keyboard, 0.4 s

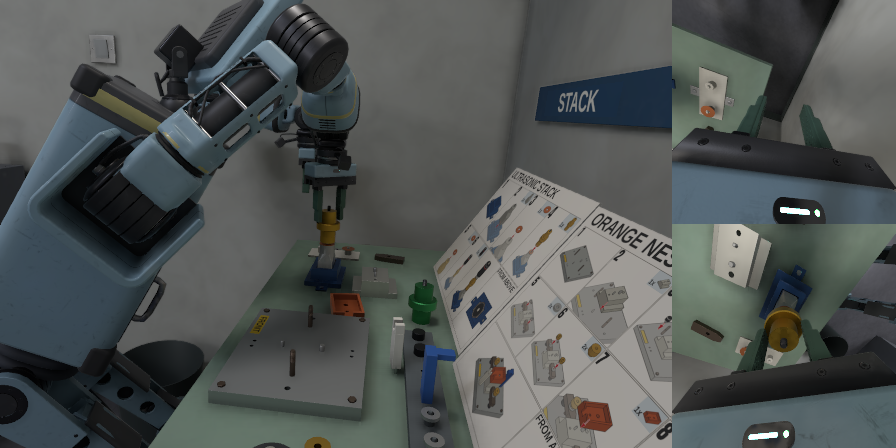R -5 237 984, 0 100 0, -84 0 -54, 47. L -80 235 1330, -1 100 0, -3 0 100, 48. Base. Camera 393, 1 25 97, 100 -5 0

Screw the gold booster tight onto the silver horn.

R> w1 q5
